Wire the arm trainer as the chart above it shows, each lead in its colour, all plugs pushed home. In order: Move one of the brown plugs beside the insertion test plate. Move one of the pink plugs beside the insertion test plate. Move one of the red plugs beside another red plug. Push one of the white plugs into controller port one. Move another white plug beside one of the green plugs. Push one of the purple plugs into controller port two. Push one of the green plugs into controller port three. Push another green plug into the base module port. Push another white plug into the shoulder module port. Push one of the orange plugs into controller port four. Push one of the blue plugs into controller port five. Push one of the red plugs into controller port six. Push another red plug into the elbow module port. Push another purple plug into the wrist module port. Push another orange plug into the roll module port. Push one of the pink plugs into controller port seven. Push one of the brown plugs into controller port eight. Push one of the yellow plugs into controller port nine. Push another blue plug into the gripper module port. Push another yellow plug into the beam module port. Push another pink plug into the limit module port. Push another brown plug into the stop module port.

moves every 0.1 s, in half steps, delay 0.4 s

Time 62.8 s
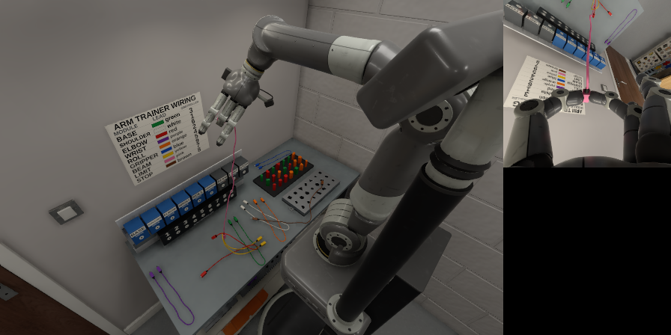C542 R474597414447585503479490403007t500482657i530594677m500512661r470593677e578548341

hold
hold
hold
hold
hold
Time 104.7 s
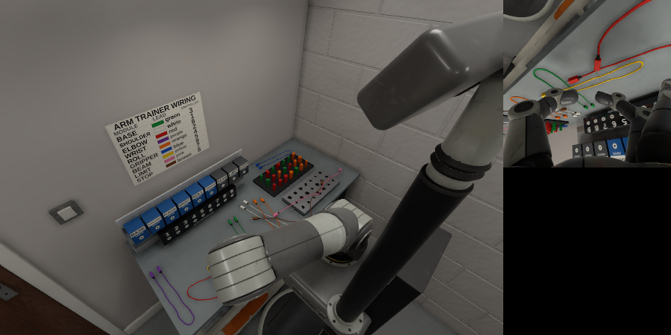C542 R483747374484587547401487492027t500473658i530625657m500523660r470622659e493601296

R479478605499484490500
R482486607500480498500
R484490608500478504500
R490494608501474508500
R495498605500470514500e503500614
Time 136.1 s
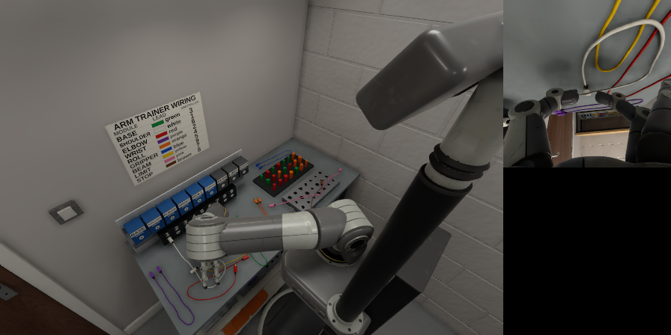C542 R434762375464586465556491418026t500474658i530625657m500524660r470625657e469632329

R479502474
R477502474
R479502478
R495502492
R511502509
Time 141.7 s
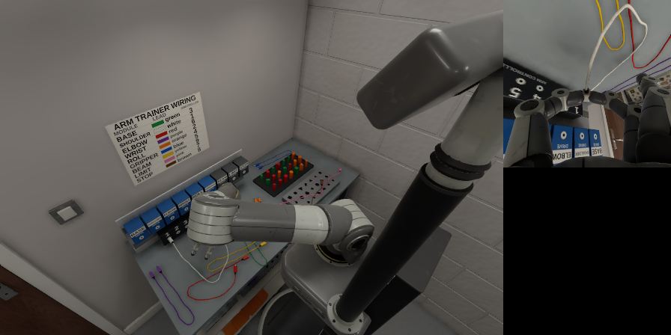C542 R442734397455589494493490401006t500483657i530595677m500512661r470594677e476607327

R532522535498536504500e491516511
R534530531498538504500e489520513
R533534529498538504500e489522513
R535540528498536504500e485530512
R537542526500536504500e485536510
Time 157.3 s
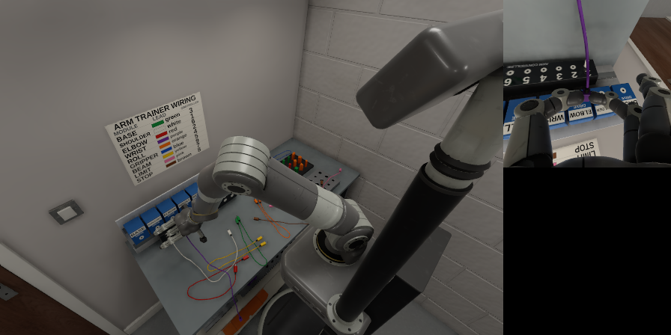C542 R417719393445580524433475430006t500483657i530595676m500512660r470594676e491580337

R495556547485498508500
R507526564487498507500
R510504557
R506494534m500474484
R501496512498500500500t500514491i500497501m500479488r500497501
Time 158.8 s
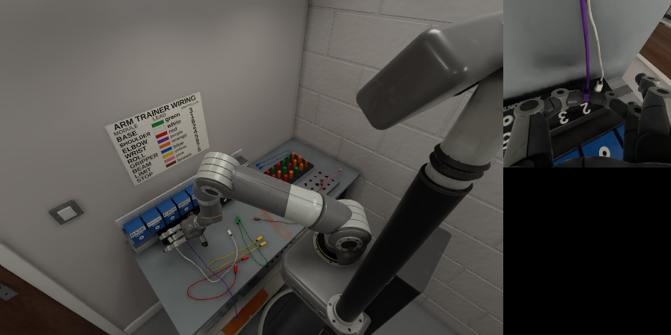C542 R411748403438578510436458435007t500483657i530595676m500513661r470596676e476605359

Ri500508493r500508493
hold
hold
hold
hold
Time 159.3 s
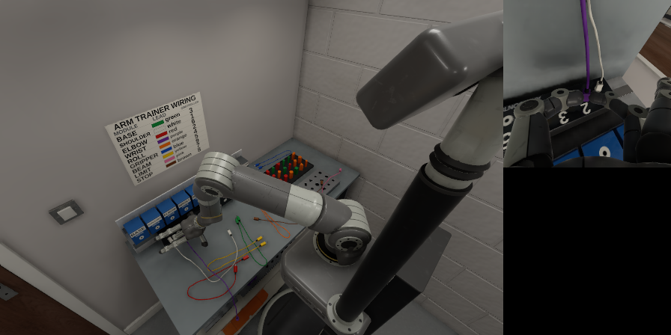C542 R411748403438578510436458435007t500483657i530622659m500513661r470622659e476605359

hold
hold
R495508507
R489518511498498500500e491524511
R486526516498498498500e492528517
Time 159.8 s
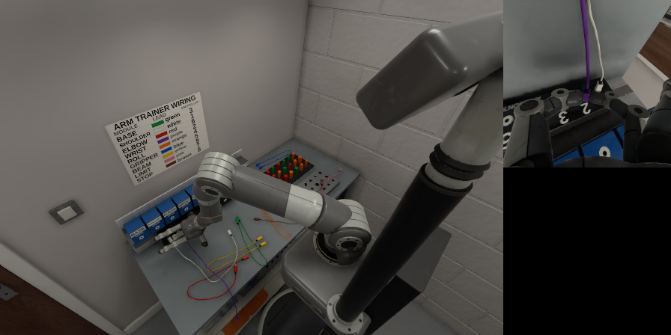C542 R411748403438578510436458435007t500483657i530626656m500513661r470626655e476605359

R484528518e492528521
R486520516498500500500e494524519
R488512515
R489506513
R491502509
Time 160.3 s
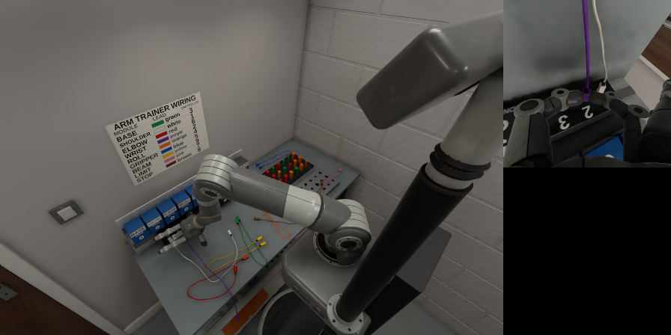C542 R409752405438578509437458435007t500483657i530626656m500513661r470626655e474609362

R495500507
hold
hold
hold
Rt500505498i500499501m500491496r500499502
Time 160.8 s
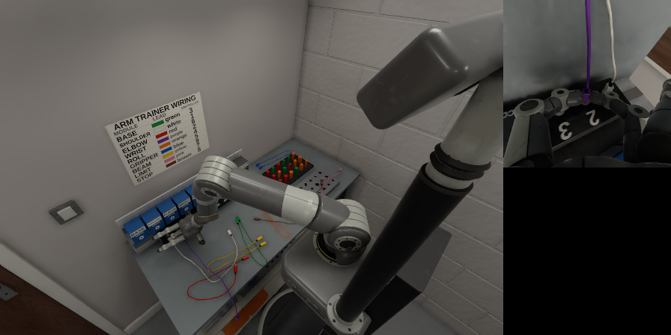C542 R406755408438578508437457436007t500483657i530626656m500513661r470626655e474613365

Rt500503499i500496503m500493496r500498502
Rt500508497i500493506m500486492r500494505
Rt500512494i500493506m500479487r500493506
Rt500516491i500492506m500474483r500492506
Rt500517490i500492506m500472481r500492506
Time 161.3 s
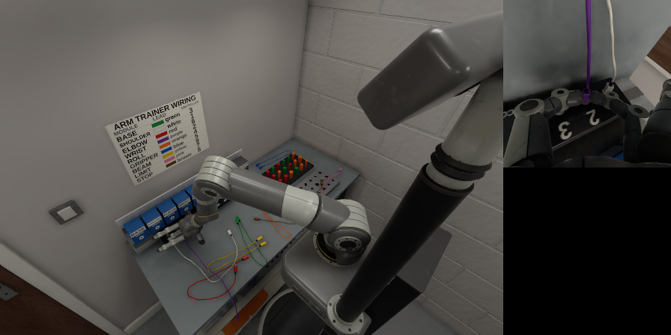C542 R406755409438578508437457436007t500483657i530626656m500513661r470626655e474613365

R496500502t500518489i500492506m500471480r500492506
R494500505i500492505r500492505
R493500507i500492505r500492505
R489500509i500492505r500492505
R487500511i500492505r500492505
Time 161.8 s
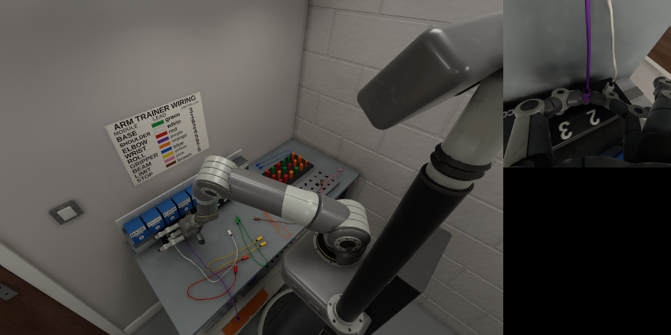C542 R406755409438578508437457436006t500483657i530615664m500512660r470616664e474613365

R485500514i500492504r500492504
R484500516500500500500i500493503r500492504
R482502516t500518490i500494502r500491504
R483502514
Rr500493504
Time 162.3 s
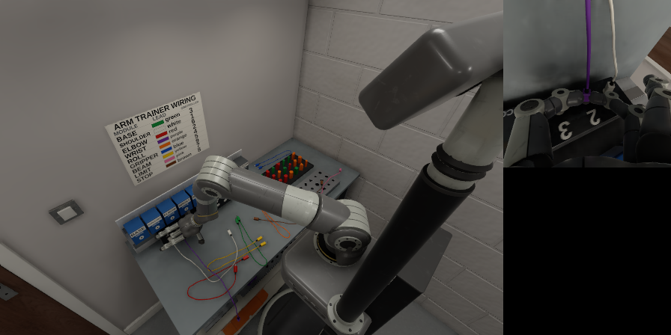C542 R406755409438578508437457435006t500483657i530603672m500512660r470606671e474613366

hold
R489500507
R494500503
R496500502
hold
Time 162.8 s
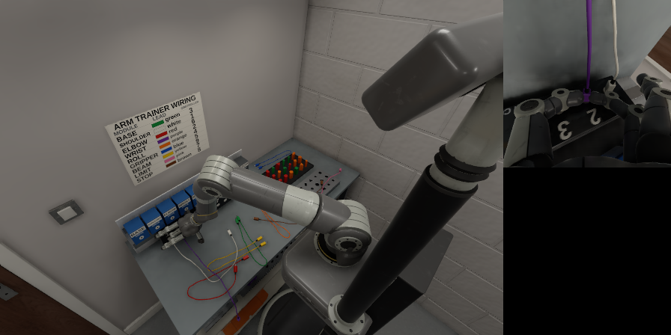C542 R405755410438578508437457435006t500483657i530594676m500513660r470605671e474614367

hold
Rt500509495m500484491r500496502
Rt500500499m500499500r500501500
Rt500498500m500501500r500500501
Rt500497500m500502500r500499500
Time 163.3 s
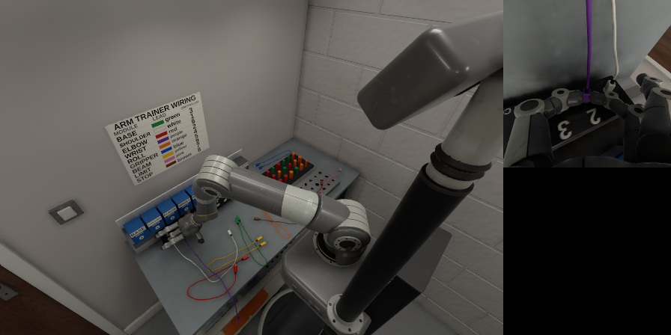C542 R405755410438578508437457435006t500483657i530594676m500512660r470605671e474613367

Rt500497500m500503499
Rt500492500i500509496m500509499r500503498
Rt500492501i500519490m500510500r500511493
Rt500496501i500518490m500506500r500514491
Ri500515490r500513491
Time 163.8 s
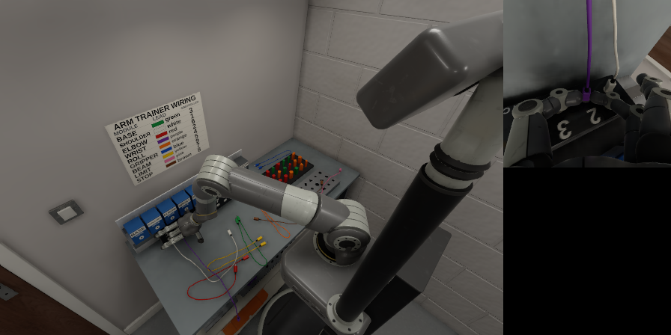C542 R404755410438578508437457435011t500480657i530594676m500515660r470605671e474613367

Ri500512491r500509493
Rt500501500i500510493
Ri500507495r500502498
R506496495
R515492488i500501499
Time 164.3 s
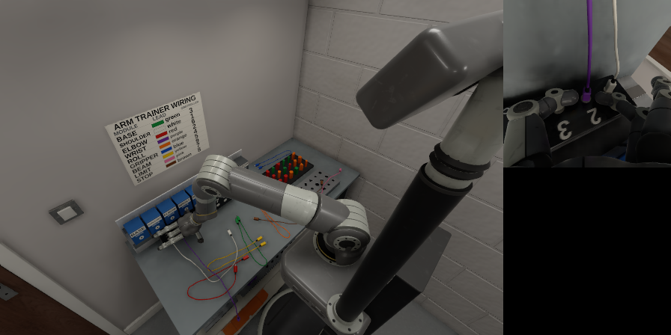C542 R404755410438578508437457436026t500474658i530615664m500523660r470621660e474613367

R527482485
R538468484
R547454489500500498500i500502498
R556446498502502498500i500503497
R568444511506506495500e528438477
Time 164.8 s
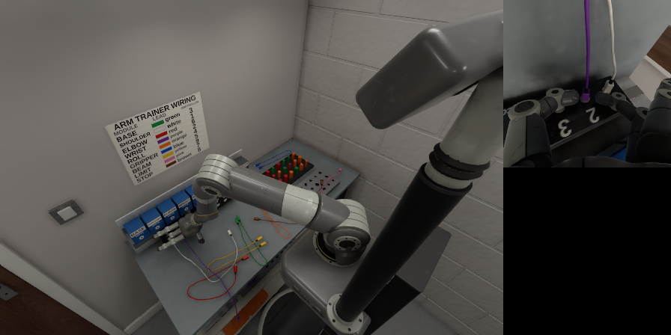C542 R407754409439578508437457436025t500474658i530623658m500523660r470624657e474612366

R577448526507512491500e528442477
R582460535507514489500e526452483
R587474541509516489500
R591486544509518489500
R591494542509518487500
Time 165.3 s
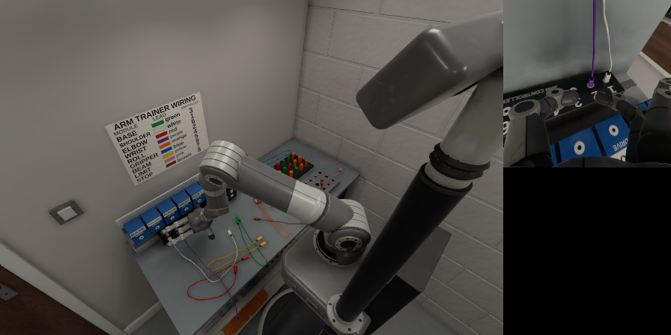C542 R422740409441580513433461437025t500474658i530622659m500523660r470624657e480598362

R591500542511518487500
R591504542511518487500
R591514540509518487500e487516489
R587528541507516487500e475534493
R576544536507516487500e468552498
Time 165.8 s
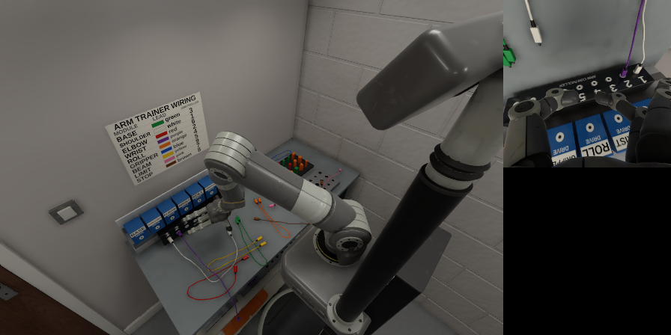C542 R447735420452584527421473445025t500474658i530622659m500523660r470624657e485589358

R562558529507514487500
R547558521505510491500
R530546513503506494500
R515528506502504496500
R504512500
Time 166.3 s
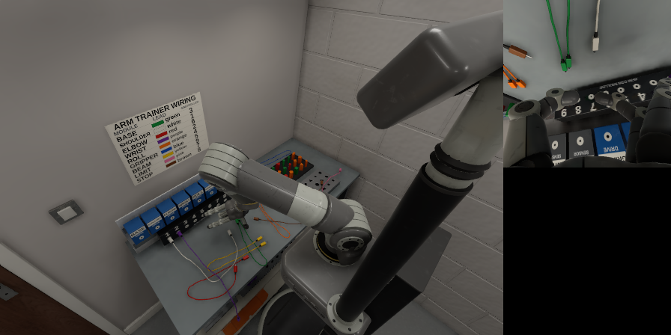C542 R470743431467586539411486457025t500474658i530622659m500523660r470624657e480595357

hold
R500500500
hold
hold
R495504507502494500500
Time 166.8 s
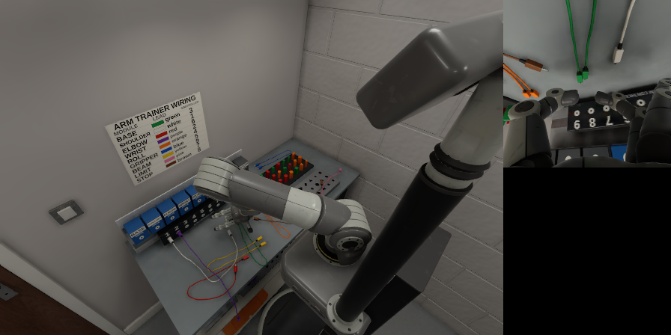C542 R476752433473586542409490461025t500474658i530622659m500523660r470624657e475607358

R485510514502488502500
R476516523502482502500
R471522531502476502500
R468524536502472504500
R468526536502472504500
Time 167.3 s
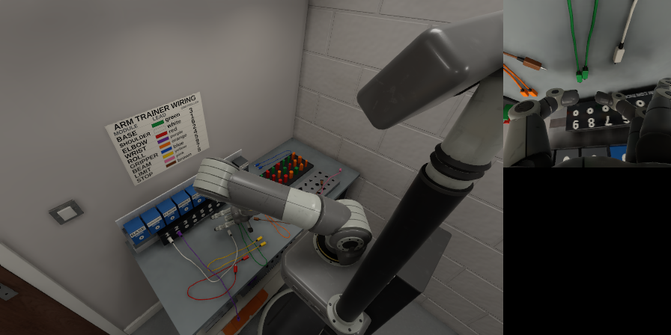C542 R475752434471586542410491458025t500474658i530622659m500523660r470624657e474608358

R471528531502474502500
R477532525502478502500e495544529
R485536514500488502500e494546519
R496536504500496502500
R511524495
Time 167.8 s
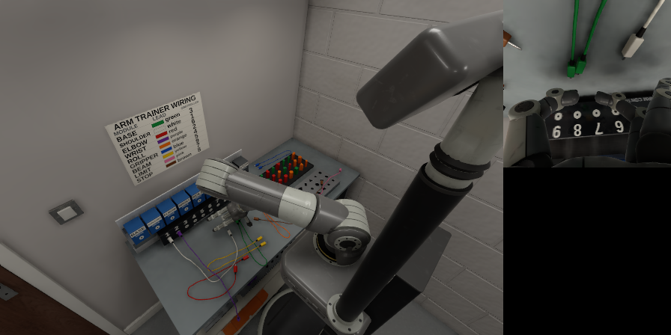C542 R467759443460584536422490438025t500474658i530622659m500523660r470624657e473616367

R523510485
R528502481
R528500479
R528502479
R524502479
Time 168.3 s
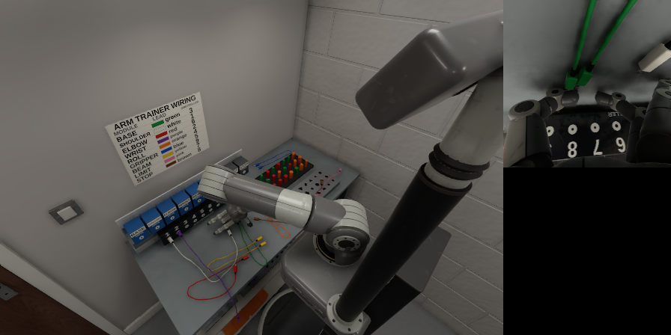C542 R465767444457584533428490431025t500474658i530622659m500523660r470624657e472626372

R519502476
R512502477
R504502485t500499501
hold
R500502498
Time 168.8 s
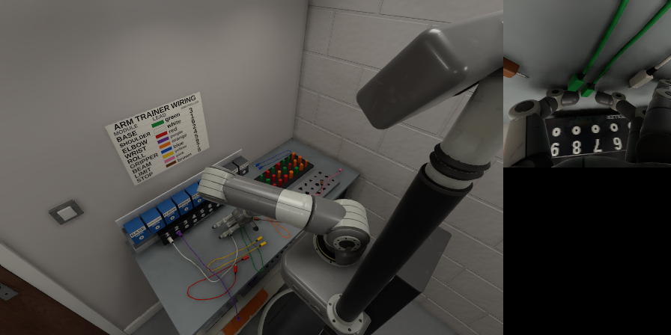C542 R473767439457584533428490432025t500475657i530622659m500523660r470624657e471627371

hold
Rt500504501i500502498m500496500
R500508500t500505500m500495500
R498514500m500495500
R496514498t500503500i500503497m500495500
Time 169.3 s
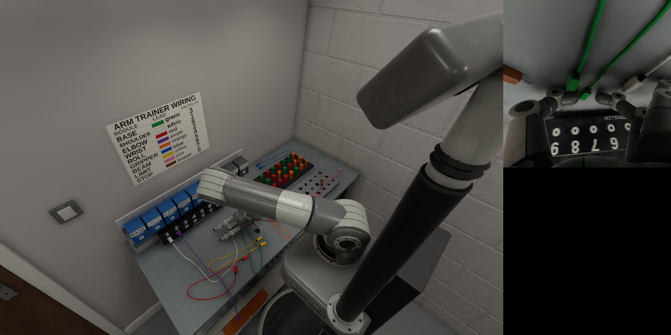C542 R474767436457584534428490432025t500475658i530622659m500523660r470624657e471626369

Rm500495500
R496512496t500501502m500495500
Rt500502502m500495500
Rt500500501i500501499m500495498
Rt500507497i500498501m500486491r500494505
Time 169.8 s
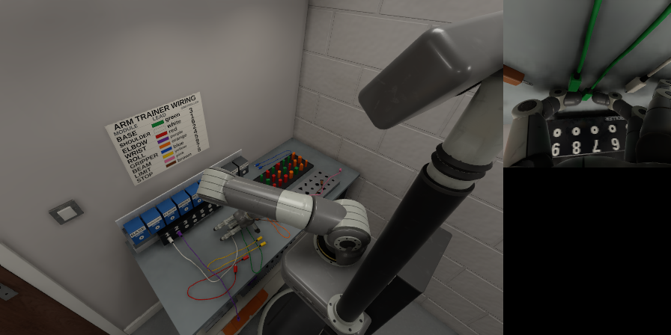C542 R474767437457584534428490432014t500480656i530623659m500517660r470624657e471627370

Rt500513493i500495504m500477483r500493506
Rt500515492i500491507m500476483r500492506
Rt500516492i500490508m500475484r500492506
Ri500490508m500475485r500492506
Ri500490508r500492505
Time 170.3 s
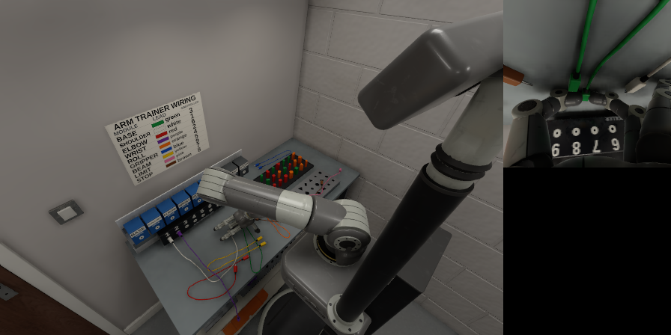C542 R474768437457584533428490432007t500481655i530622659m500512658r470621660e471627370

Rt500516492m500475484r500492505
Ri500490507r500492505
R498510502r500492505
R498500502i500490507r500492504
R498488502i500492506
